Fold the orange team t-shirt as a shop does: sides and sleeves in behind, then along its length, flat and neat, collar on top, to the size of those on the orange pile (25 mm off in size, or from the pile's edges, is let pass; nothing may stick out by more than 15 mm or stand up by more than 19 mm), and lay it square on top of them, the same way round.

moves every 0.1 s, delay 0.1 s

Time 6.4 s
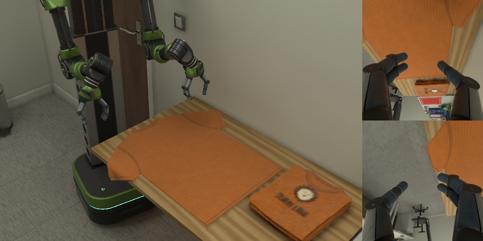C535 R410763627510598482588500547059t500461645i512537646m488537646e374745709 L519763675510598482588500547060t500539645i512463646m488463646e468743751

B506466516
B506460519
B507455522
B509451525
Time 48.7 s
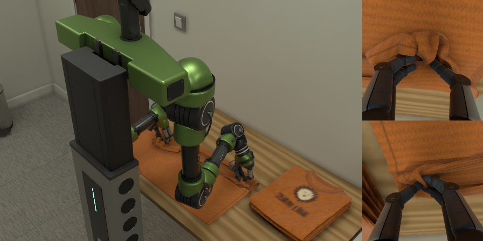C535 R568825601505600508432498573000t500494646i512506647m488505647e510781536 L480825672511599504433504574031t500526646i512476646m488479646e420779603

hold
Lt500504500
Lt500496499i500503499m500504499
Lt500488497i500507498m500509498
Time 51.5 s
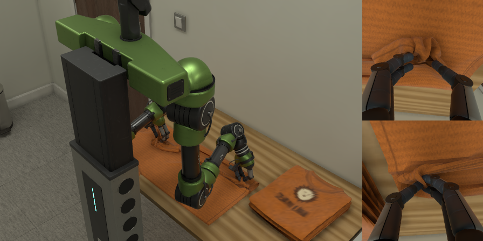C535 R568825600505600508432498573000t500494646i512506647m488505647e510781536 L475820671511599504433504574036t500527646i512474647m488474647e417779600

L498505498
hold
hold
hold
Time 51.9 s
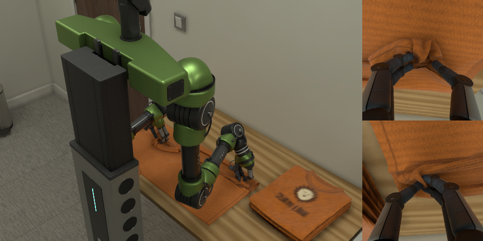C535 R568825601505600508432498573000t500494646i512506647m488505647e510781536 L475823670511599504433504574036t500527646i512474647m488474647e416778599

Lt500495500i500504500m500505500
Lt500494500i500505500
Lt500494500i500505500m500506500
Lt500494500i500505500m500506500
Lt500494500i500505500m500506500
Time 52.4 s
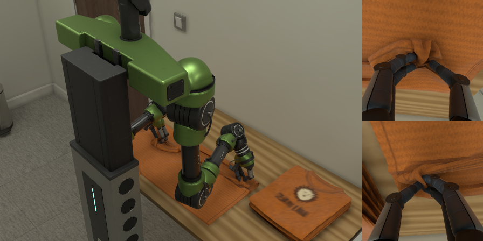C535 R568825601505600508432498573000t500494646i512506647m488505647e510781536 L475823670511599504433504574026t500521646i512478647m488479647e416778599

Lt500494500i500505500m500506500
Lt500494500i500505500m500506500
Lt500494500i500505500m500506500
Lt500494500i500505500m500506500
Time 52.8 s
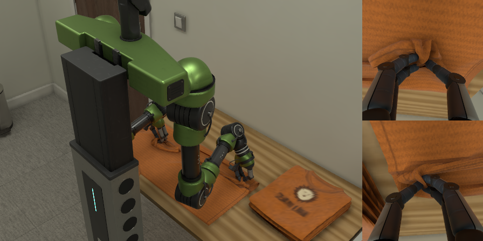C535 R568825601505600508432498573000t500494646i512506647m488505647e510781536 L475823670511599504433504574011t500513646i512485647m488487647e416778599

Lt500494500i500505500m500506500
Lt500494500i500505500m500506500
Lt500494500i500506500m500506500
Lt500494500i500506500m500506500
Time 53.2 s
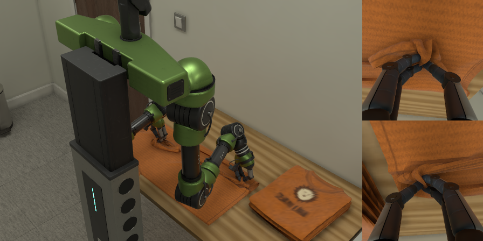C535 R568825601505600508432498573000t500494646i512506647m488505647e510781536 L475823670511599504433504574000t500506646i512490647m488493647e416778599

Li500506499m500506499
Lt500496499i500508499
hold
Lt500492496i500507497m500506497
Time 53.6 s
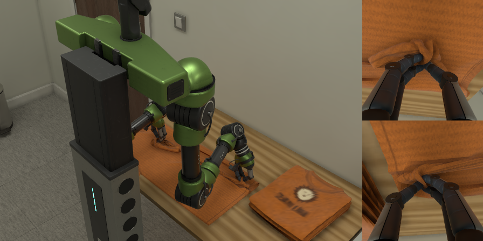C535 R568825601505600508432498573000t500494646i512506647m488505647e510781536 L475823670511599504433504574000t500505647i512492649m488496648e416778599

Lt500481489i500515492m500514493
Lt500472482i500522487m500522488
Lt500470480i500525486m500523487
hold
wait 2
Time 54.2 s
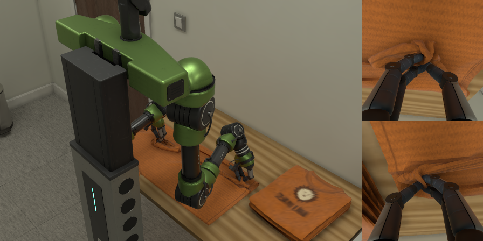C535 R568825601505600508432498573000t500494646i512506647m488505647e510781536 L475823670511599504433504574000t500503646i512492647m488501646e416778599

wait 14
R501496501 L501494501
R503493502500500499500 L503488502
R505489504 L506482504
R507488505501500499500 L509478506
R508487507501500499500 L511477508
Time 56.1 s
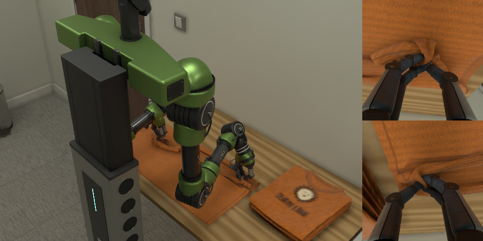C535 R569823601505600508432498573000t500494646i512506647m488505647e510781537 L476820671511599504432504574000t500503646i512492647m488501646e417779600

R509487508501500499500 L513478510
R511488509501500498500 L515480512
R512489510 L517481514
R512491510501500498500 L518484515
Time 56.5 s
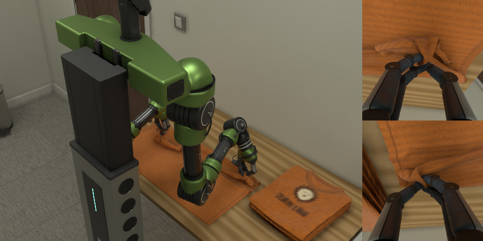C535 R571820604506599508432498573000t500495646i512506647m488505647e512781540 L479814674511599504433504574000t500503646i512492647m488501646e423780605

R512492510502500498500 L519486516
R511494509 L517490515
R509496507 L515492513
R506497505 L510495508
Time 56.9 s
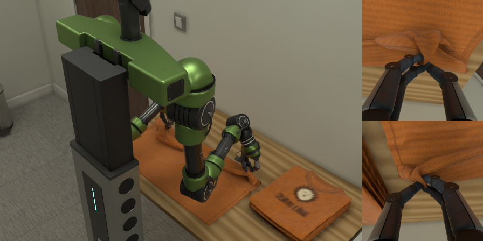C535 R576817607508599510432498573000t500495646i512506647m488505647e515780543 L485809679511599504433504574000t500503646i512493647m488501646e430781611

hold
hold
L500499500
hold
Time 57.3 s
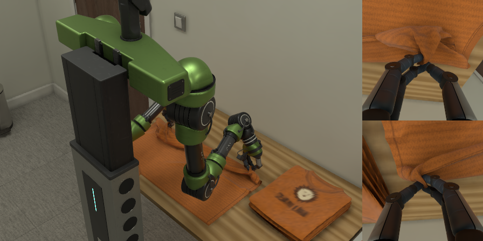C535 R578816609509599510432498573000t500495646i512506647m488505647e516780545 L489807682510599504433504574000t500503646i512493647m488501646e433781614

hold
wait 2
R501498500 L502496501
R502497501 L504493503
R504495502 L507490506
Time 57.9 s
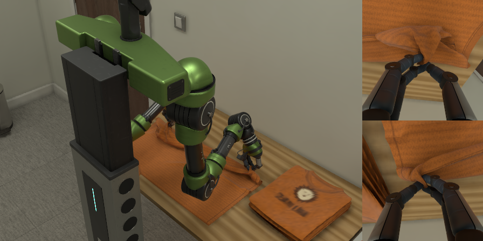C535 R578816609509599510432498573000t500495646i512506647m488505647e516780545 L489807682511599504433504574000t500503646i512493647m488501646e433781614

R504495503 L508488507501500500500
R505494504 L509487508
R505494504 L509486509501500499500
R506494504 L510486510501500499500
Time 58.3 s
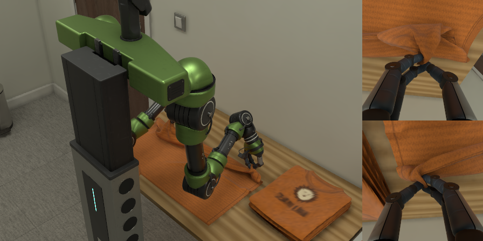C535 R579814610509599510432498573000t500495646i512506647m488505647e517780546 L492803684511599505433504574000t500503646i512493647m488501646e437781617

R506494504 L511485511
R507493504 L513485511502500499500
R508493505 L514485512
R508494505 L515486512
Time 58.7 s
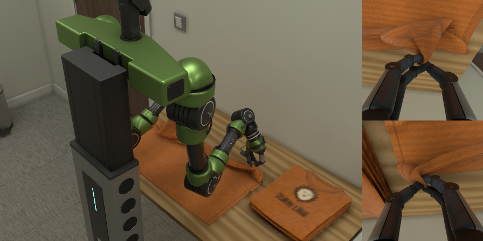C535 R582813612509599510432498573000t500495646i512506647m488505647e518779549 L496799688512599506433503574000t500503646i512493647m488501646e441781621

R508495506 L515486514502500500500
R508496506 L516487515
R509496506 L516488516502500499500
R509497506 L518489516502500499500
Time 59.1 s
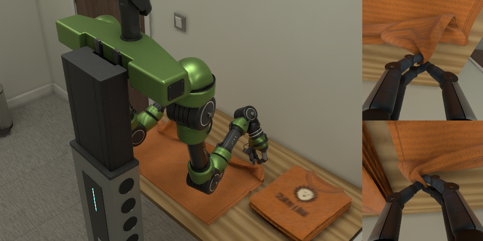C535 R584811614509599510432498573000t500495646i512506647m488505647e520778551 L500795692512599508433502574000t500503646i512493647m488501646e447780625

R510498507 L518490517502500499500
R510498507 L519491517
R511499507500500500500 L520492519502500499500
R511500507 L521493520
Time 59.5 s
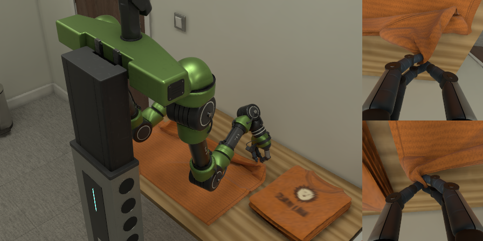C535 R588811616509599510432498573000t500495646i512506647m488505647e523777554 L507792699513599510433501574000t500503646i512493647m488501646e453778630

R512500507499500501500 L522493520
R512501507 L522494521501500499500
R512501507 L522494521
R512501508 L522495521502500499500
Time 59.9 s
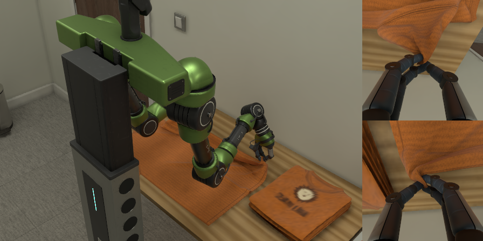C535 R592811619508599509432498574000t500495646i512506647m488505647e526776558 L514790705513599511433501574000t500503646i512493647m488501646e460775636

R511502507500500501500 L522495521
R511502507 L522496521
R511502507499500501500 L521497520502500499500
R510502507 L520498519
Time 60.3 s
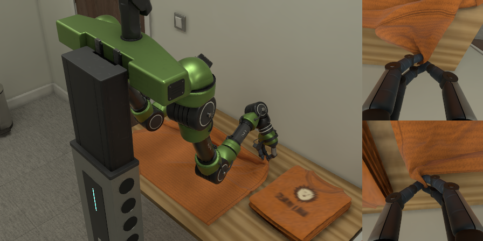C535 R596812621507599509432498574000t500495646i512506647m488505647e529774561 L522789712514598512433500574000t500503646i512493647m488501646e466771641

R510502506 L518500518
R509503505 L517501517
R509504506499500501500 L516503516
R508505506 L516505516
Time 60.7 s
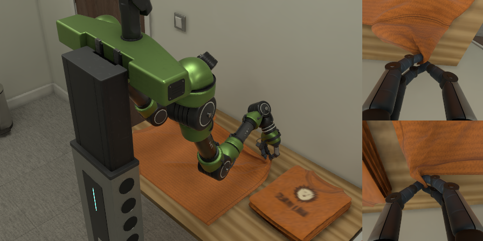C535 R599813623506599508432498574000t500495646i512506647m488505647e531772564 L528789719514598513433500574000t500503646i512493647m488501646e471768646

R507505505 L515507515501500499500
R507505505 L514508514
R506505504 L513508513
R506506504500500500500 L512508512
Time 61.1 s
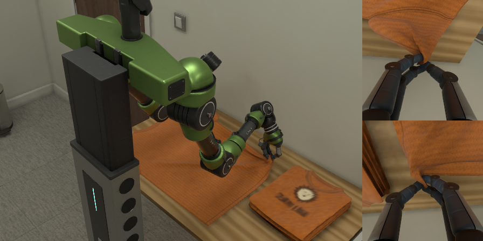C535 R602815626505600507432498574000t500495646i512506647m488505647e534771566 L533792724515598513433500574000t500503646i512493647m488501646e474765649

R505506504499500501500 L512509511
R505505504 L511509511
R505505503 L510509510
R504505502 L508508509501500499500
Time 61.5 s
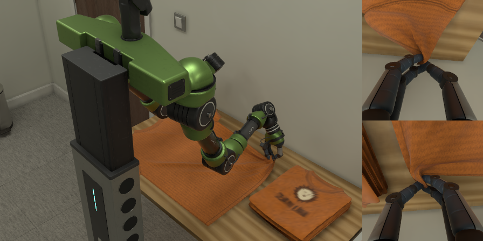C535 R603817627504600506432498574000t500495646i512506647m488505647e536769568 L537795728515598513433500574000t500503646i512493647m488501646e477762652

R504504502 L507507507
hold
L502501502
hold
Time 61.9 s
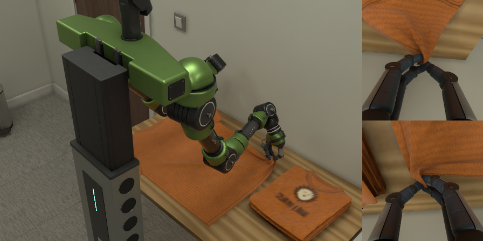C535 R605818628504600506432498574000t500495646i512506647m488505647e537768569 L540797730515598514433500574000t500503646i512493647m488501646e479760653

L500499500
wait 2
R502502499 L500501500
R504504498499499501500 L500503500
R507506498 L501506501
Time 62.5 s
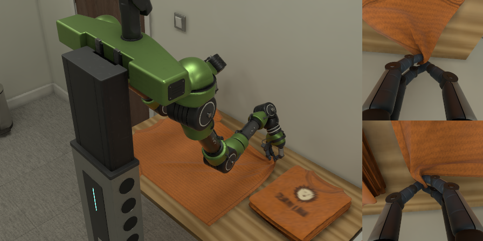C535 R605819628504600506432498574000t500495646i512506647m488505647e537768569 L540798730516598514433500574000t500503646i512493647m488501646e479760653

R509507497498499501500 L502508501
R510509497498498500500 L502509502
R511509497 L502510502
R511509497499498500500 L502510502
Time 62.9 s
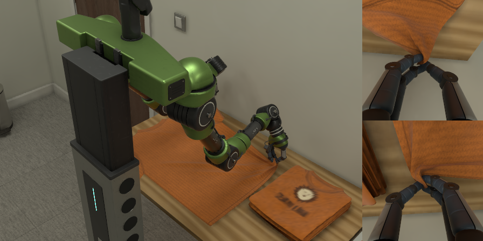C535 R608822627503600504431499573000t500495646i512506647m488505647e539767570 L541800731516598514433500574000t500503646i512493647m488501646e479759654

R510509498499499500500 L501510501
R509508498499499500500 L501509501
R508507498499499500500 L501507501
hold
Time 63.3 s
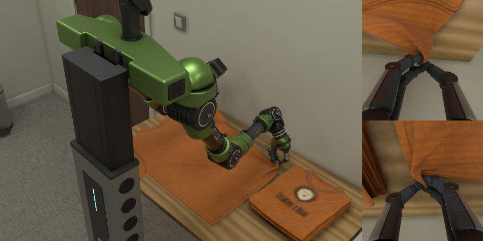C535 R611825627503600503430500572000t500495646i512506647m488505647e541765572 L541804732516598514432500574000t500503646i512493647m488501646e480759654

hold
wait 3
Rm500477487
Rt500520487i500483491m500485491
R500499499t500500496i500500497m500502497
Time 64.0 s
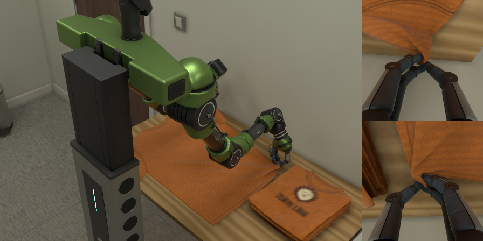C535 R612826627503600503430500571000t500495646i512506647m488505647e542765572 L542805732516598514433500574000t500503646i512493647m488501646e480759654

Rt500485499i500514499m500514499
Rt500482501i500516500m500518501
Rt500483502i500516501m500516502
Rt500493501i500507501m500507501
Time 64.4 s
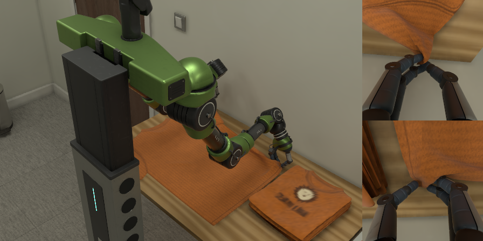C535 R613826626503600502430500571021t500480645i512518646m488518646e542765572 L542805732516598514433500574000t500503646i512493647m488501646e480759654

Ri500502500m500502500
Rt500501500i500499500
hold
hold
R500499500
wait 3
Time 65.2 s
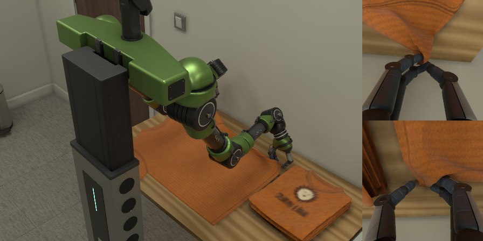C535 R613825627503600502430500571028t500477645i512522647m488522647e542765572 L542805732516598514433500574000t500503646i512493647m488501646e480759654

R500499499
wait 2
R500497500500498500500
R499495501500497500500
R499493501500495500500
R499491501500495500500
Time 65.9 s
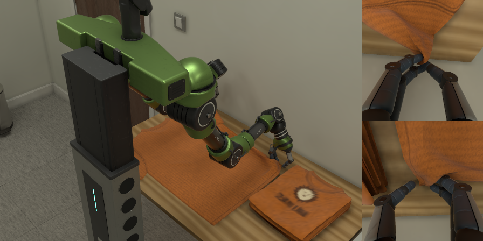C535 R613825627503600503429500570028t500477645i512522647m488522647e542765572 L542805732516598514433500574000t500503646i512493647m488501646e480759654

R499490500500494500500
R499490500500493500500
R499490501500492500500
R499490501500492500500
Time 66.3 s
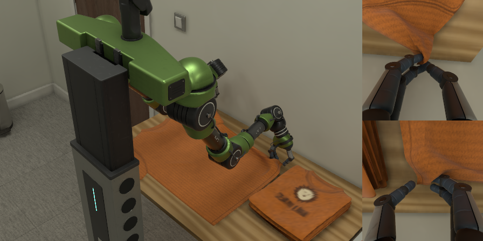C535 R613822627502600503425500566028t500477645i512522647m488522647e541765572 L542805732516598514433500574000t500503646i512493647m488501646e480759654

R499491501500492499500
R499492501499491499500
R499494500499489500500
R499495500499486500500
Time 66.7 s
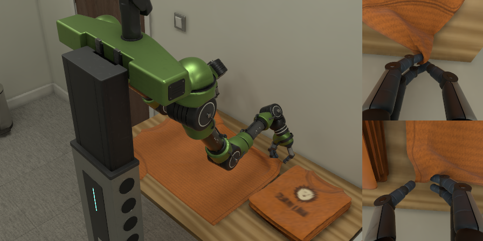C535 R613820628503600503420500559028t500477645i512522647m488522647e540766571 L542805732516598514433500574000t500503646i512493647m488501646e480759654

R499497499500484500500
R500497499500481500500
R500497499500480500500
R500497498500479500500
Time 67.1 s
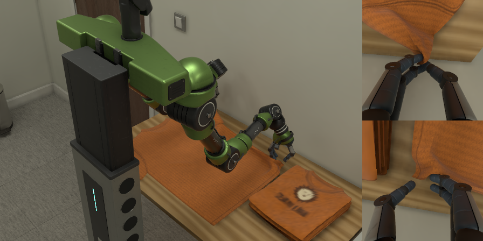C535 R613818628502600502410501544028t500477645i512522647m488522647e539768569 L542805732516598514433500574000t500503646i512493647m488501646e480759654

R499498498500479500500
R499498498499478500500
R498498498499478500500
R498498498499479500500
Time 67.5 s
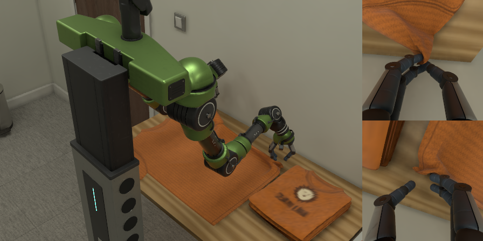C535 R613818628501600502402501521028t500477645i512522647m488522647e537770566 L542805732516598514433500574000t500503646i512493647m488501646e480759654

R499498498500479500500
R499499498500480500500
R499499497500480500500
R499498497500481500500
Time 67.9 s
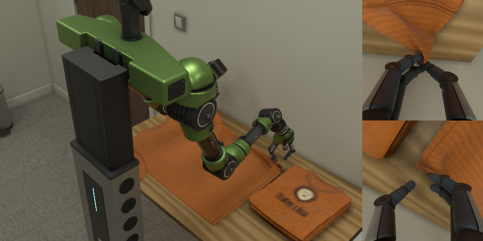C535 R612818627501600501400501498028t500477645i512522647m488522647e536771563 L542805732516598514433500574000t500503646i512493647m488501646e480759654

R499498497500482500500
R498499497500482500500
R498499497500483500500
R499499497500484500500
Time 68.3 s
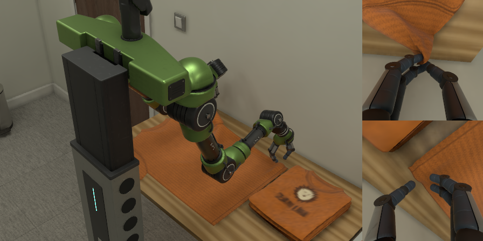C535 R612817627500600501403500477028t500477645i512522647m488522647e535772560 L542805732516598514433500574000t500503646i512493647m488501646e480759654

R499499497500486500500
R499499497500487500500
R499499497500488500500
R499499498500490500500
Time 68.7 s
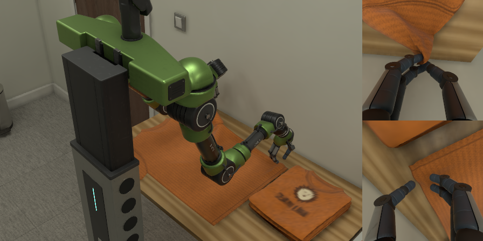C535 R612817626500600500408500461028t500477645i512522647m488522647e534773558 L542805732516598514433500574000t500503646i512493647m488501646e480759654

R499499498500493500500
hold
hold
hold
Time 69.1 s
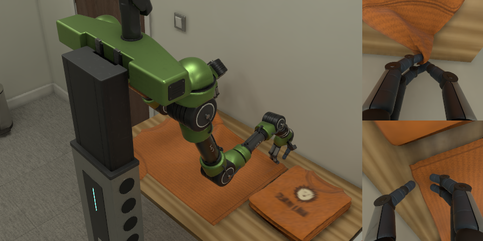C535 R612817625500600500412500453028t500477645i512522647m488522647e534774557 L542805732516598514433500574000t500503646i512493647m488501646e480759654

hold
R502503499499500500500
R504506498499500501500
R506510498498500502500
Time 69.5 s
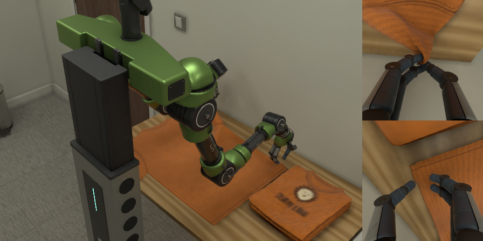C535 R612818625500600500412500452028t500477645i512522647m488522647e534773558 L542805732516598514433500574000t500503646i512493647m488501646e480759654

R507511498
R507513498498500502500
R507513498498500502500
R505512498498500502500
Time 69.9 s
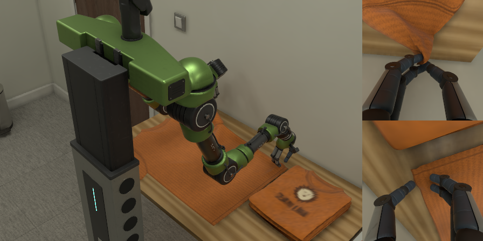C535 R614822625497600498412497452028t500477645i512522647m488522647e536772559 L542805732516598514433500574000t500503646i512493647m488501646e480759654

R503512498
R501510499499500501500
R500508499
R500506500
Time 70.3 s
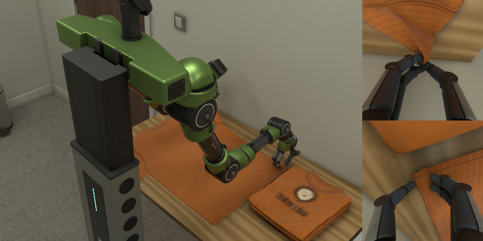C535 R616826625496600496412494452028t500477645i512522647m488522647e538771560 L542805732516598514433500574000t500503646i512493647m488501646e480759654

R500505500
hold
R499502499
hold
